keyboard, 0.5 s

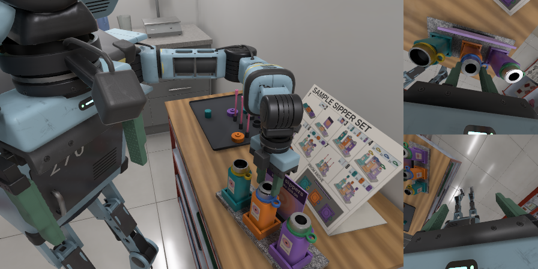R -113 200 193, 0 100 0, -48 0 -88, 110. L 154 473 453, 0 100 -2, 50 -2 -87, 42. Base. Camera 658, -1 57 82, 100 2 0

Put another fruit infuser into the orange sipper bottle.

L> f3 z12
